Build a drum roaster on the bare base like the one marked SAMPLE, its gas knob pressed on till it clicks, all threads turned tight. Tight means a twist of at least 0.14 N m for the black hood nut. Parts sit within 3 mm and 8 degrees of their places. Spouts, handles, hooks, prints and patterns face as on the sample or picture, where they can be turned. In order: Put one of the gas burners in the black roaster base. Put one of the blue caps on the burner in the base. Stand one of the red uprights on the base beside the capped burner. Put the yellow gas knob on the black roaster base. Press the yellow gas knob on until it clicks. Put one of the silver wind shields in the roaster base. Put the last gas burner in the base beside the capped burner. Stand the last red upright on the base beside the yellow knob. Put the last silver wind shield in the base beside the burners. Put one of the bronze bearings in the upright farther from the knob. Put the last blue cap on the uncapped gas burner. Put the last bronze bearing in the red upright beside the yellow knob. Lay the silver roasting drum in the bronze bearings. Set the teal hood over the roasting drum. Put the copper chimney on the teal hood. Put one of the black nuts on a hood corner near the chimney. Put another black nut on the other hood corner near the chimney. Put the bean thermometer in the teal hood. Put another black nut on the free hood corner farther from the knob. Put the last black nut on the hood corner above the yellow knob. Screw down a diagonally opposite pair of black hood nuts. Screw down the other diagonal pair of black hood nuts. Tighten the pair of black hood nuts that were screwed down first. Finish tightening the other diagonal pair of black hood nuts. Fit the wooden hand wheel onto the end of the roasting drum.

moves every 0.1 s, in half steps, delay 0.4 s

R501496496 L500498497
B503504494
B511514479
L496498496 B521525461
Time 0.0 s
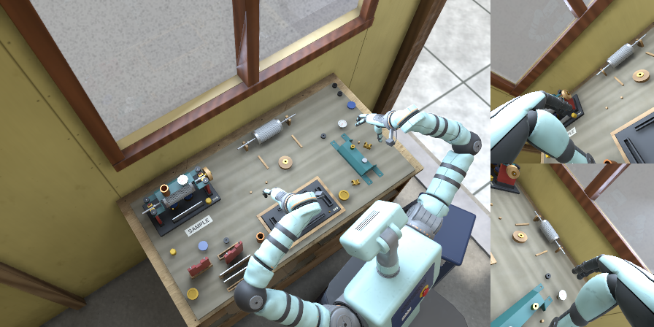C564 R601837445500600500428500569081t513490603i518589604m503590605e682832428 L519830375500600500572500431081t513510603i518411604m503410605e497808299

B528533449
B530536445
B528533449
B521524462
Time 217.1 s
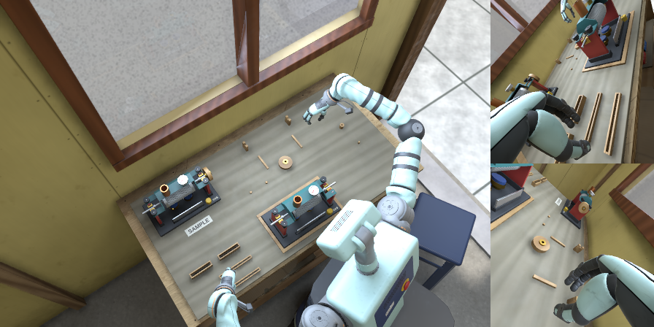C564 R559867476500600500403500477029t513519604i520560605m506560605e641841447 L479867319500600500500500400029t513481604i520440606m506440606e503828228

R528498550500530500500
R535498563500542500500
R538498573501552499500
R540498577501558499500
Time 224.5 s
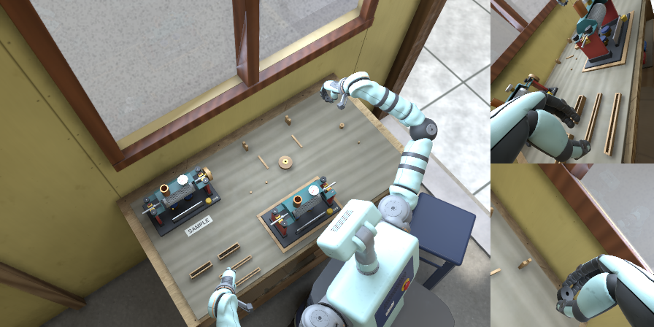C564 R569845484500600502432499573015t512525604i520553606m505551604e648832442 L480867319500600500500500400029t513481604i520440606m506440606e503828228

R463486399497480500500
R463488399496480501500
R462488400499480501500
R462488400499482501500
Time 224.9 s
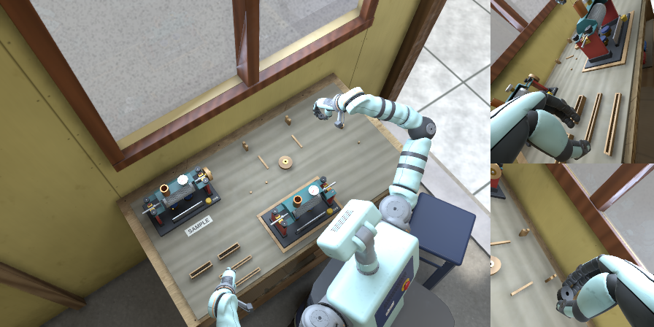C564 R561842463501600502422500563015t512525604i520553606m505551604e646830442 L480867319500600500500500400029t513481604i520440606m506440606e503828228

R463488399497482500500
R463490399497480500500
R464490400499482501500
R464488403499488501500
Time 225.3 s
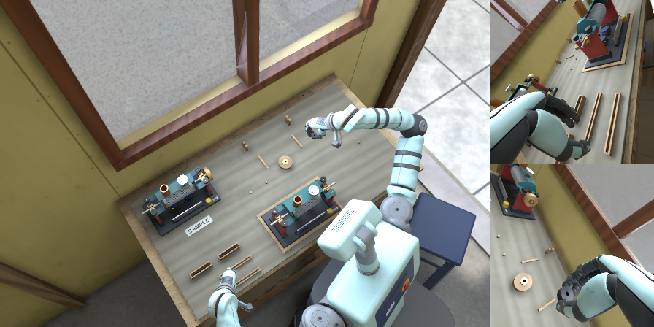C564 R552839441500600502414499551015t512525604i520553606m505551604e639829444 L480867319500600500500500400029t513481604i520440606m506440606e503828228

R470490412497492500500
R475492424
R481492442
R487494461500500500500
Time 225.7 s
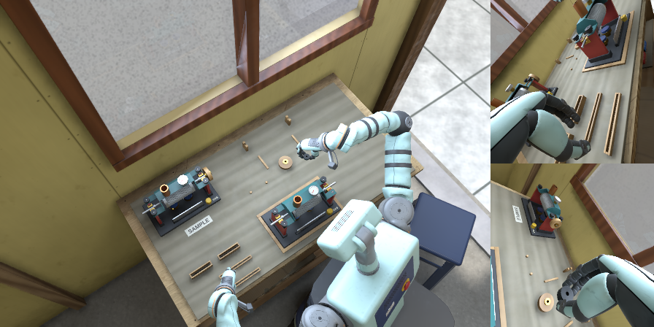C564 R544837419500600501408500539015t512525604i520553606m505551604e625826446 L480867319500600500500500400029t513481604i520440606m506440606e503828228

R494496478
R499496490
R502496496
hold
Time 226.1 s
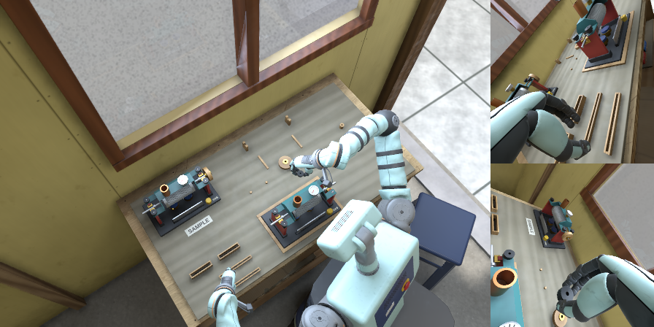C564 R538836404501600500407500537015t512525604i520553606m505551604e612820443 L479867319500600500500500400029t513481604i520440606m506440606e503828228

hold
hold
hold
R504498502
R505498503
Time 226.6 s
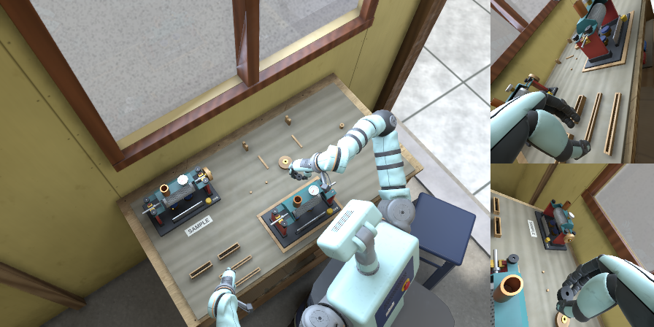C564 R537836402501600500407500537015t512525604i520553606m505551604e609818442 L479867319500600500500500400029t513481604i520440606m506440606e503828228

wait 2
Ri499492498m500498500
hold
R503498500 L503498500
R503500500
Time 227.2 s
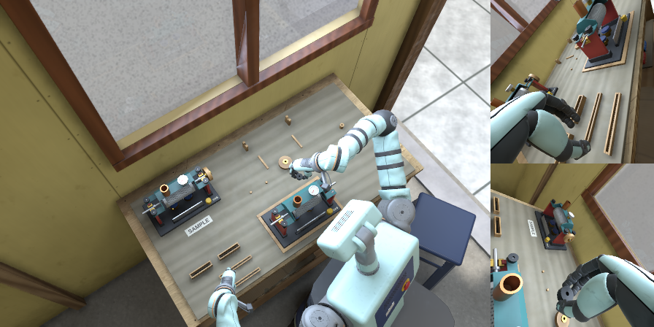C564 R538836402501600500407500537015t512525604i520553606m505551604e610819442 L479867319500600500500500400029t513481604i520440606m506440606e503828228

hold
Re501498501 L501498499e494490503
Le494484503
Re506492500 Le493480504
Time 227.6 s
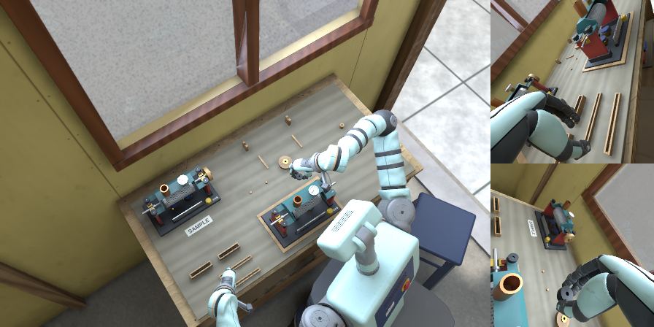C564 R538836402501600500407500537015t512525604i520552606m505552605e610819442 L480867319500600500500500400029t513481604i520440606m506440606e503828228

Re504494502 L503500500e494480505
R500500500e503492500 Le494476505
Re506492500 Le493476504
Re507488499 Le493474504
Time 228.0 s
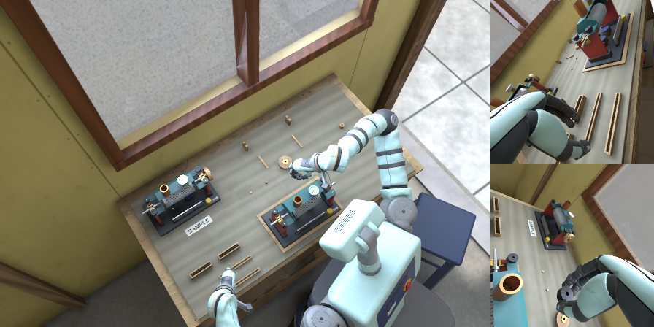C564 R538836402501600500407500537015t512524604i520552606m505552605e610817442 L479868319500600500500500400029t513481604i520440606m506440606e503826227

Re507488499 Le491472505
Re507488499 Le491470505
Re507486499 L501500499e490468507
Re509486498 Le488468508
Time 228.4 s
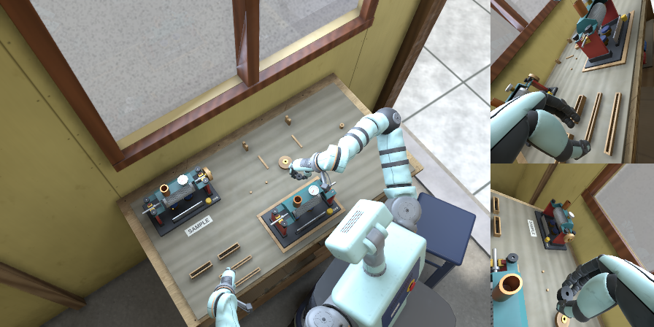C564 R537836402501600500407500537015t512524604i520552606m505552605e612815442 L479868319500600500500500400029t513481604i520440606m506440606e503821228

Re509484498 Le488468508
Re509484498 L503498500e490468509
R503500500e507484496 Le490468509
Re509484495 Le490468509
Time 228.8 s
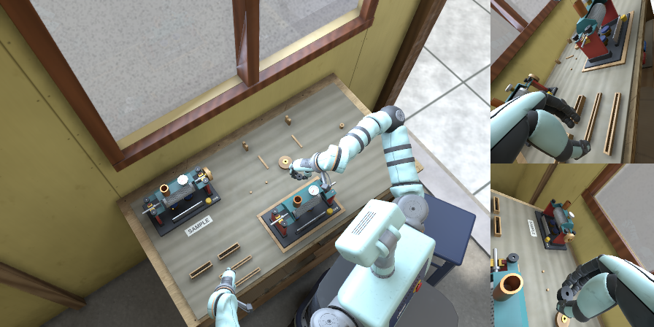C564 R538836402501600500407500537015t512524604i520552606m505552605e614811442 L479868319500600500499500400029t513481604i520440606m506440606e502814228

Re509484495 Le491468511
Re506486495 Le491474511
Re506488495 Le492478510
Re506486495 Le492478510
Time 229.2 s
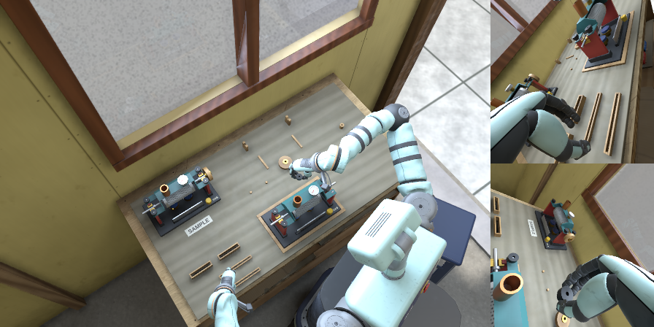C564 R538837402501600500407501537015t512524604i520552606m505552605e616807441 L479868319500600500500500400029t513481604i520440606m506440606e501806229

Re506488495 Le492478510
Re506486495 Le491478511
Re507486493 Le494476511
Re507486493 Le492476512
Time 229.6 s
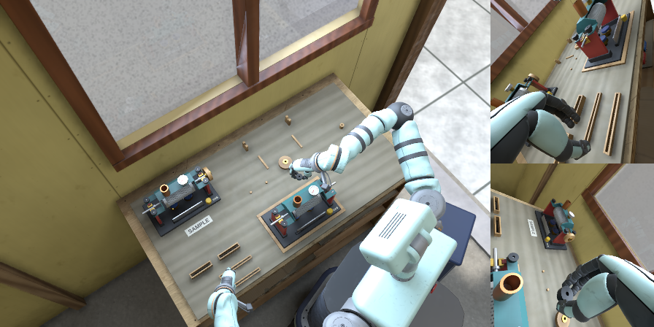C564 R538837402501600500407501537015t512524604i520552606m505552605e618803440 L479868319500600500500500400029t513481604i520440606m506440606e499800231

Re506486492 Le494476514
R503498500e506486492 L501496499e495478512
Re506484492 Le495478512
Re506484492 Le496480514
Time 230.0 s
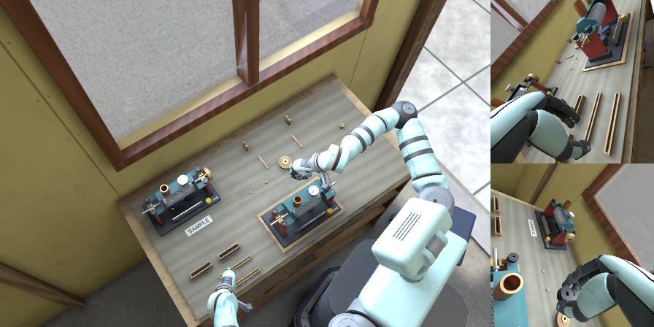C564 R538837402501600500407501537015t512524604i520552606m505552605e619799438 L479868319500600500500500400029t513481604i520440606m506440606e498794232

Re506486492 Le496482514
Re506484492 L503496500e496482514
R503496500e506484492 Le496482514
Re503486492 Le498484513
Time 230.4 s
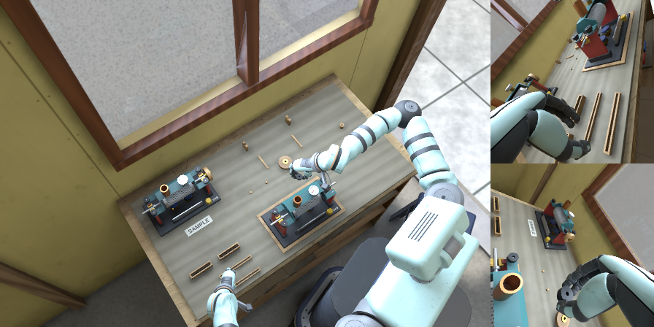C564 R538837402501600500407501537015t512524604i520552606m505552605e621795436 L479868319500600500500500400029t513481604i520440606m506440606e497789235

Re503486492 Le498486513
Rt503510498i498492497e503486492 Le499488511
Re502488493 Le501488510
Re503490494 Le500492508
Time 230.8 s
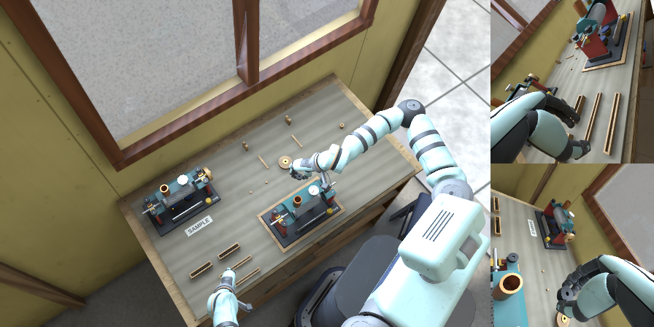C564 R538836402501600500407501537015t512525604i520552606m505552605e622792435 L480868319500600500500500400029t513481604i520440606m506440606e497785237

Re502492496 L503496500e501494507
R501494499e502492496 Le501492507
Re502492496 Le500494506
Re502492496 L501494499e500494506
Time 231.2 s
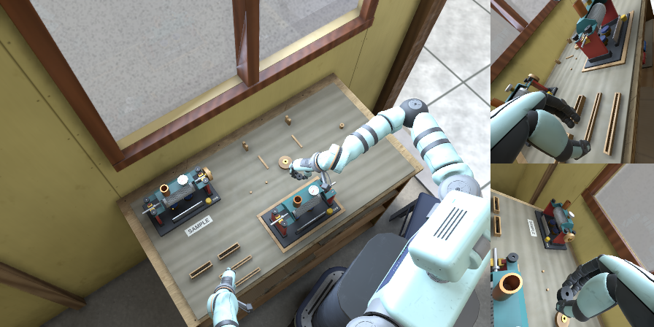C564 R538837402501600500407501537015t513524605i520552606m505551605e623788433 L479868319500600500500500400029t513481604i520440606m506440606e496782239

L501494499
Re501496499 Le500498503
hold
R503494500
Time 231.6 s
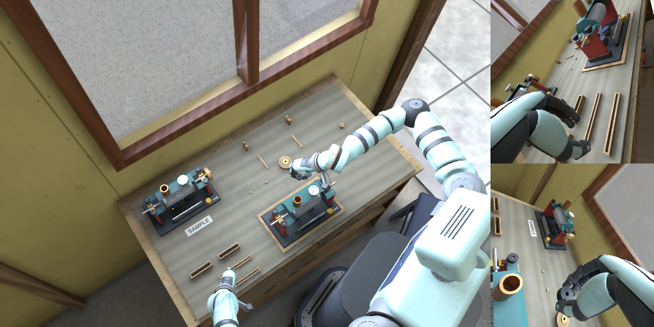C564 R538836402501600500407500537015t513524605i519552605m505551605e624786432 L480868319500600500500500400029t513481604i520440606m506440606e497780241

hold
Rt501510497m501499499
hold
hold
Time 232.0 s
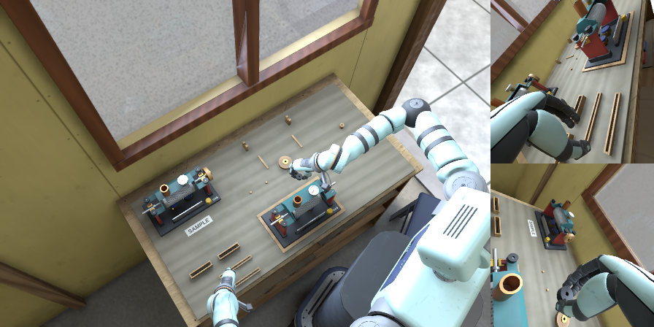C564 R538836402501600500407500537015t513524605i519552605m505551605e624786431 L479868319500600500500500400029t513481604i520440606m506440606e497779241

B500501499
B501504489
B504509472
B506514456
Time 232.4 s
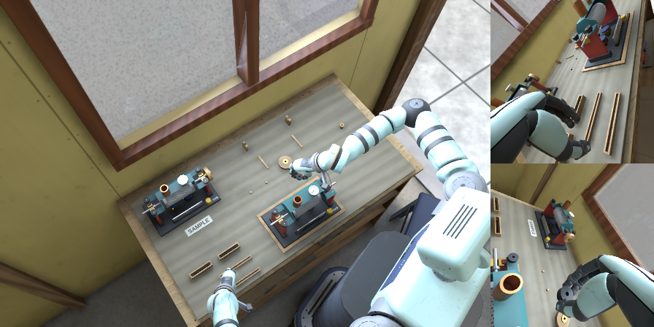C564 R538836402501600500407500537015t513524604i519552605m506552605e624786431 L479868319500600500500500400029t513481604i520440606m506440606e497779241

B507517445
B508519439
B508519439
B507517446
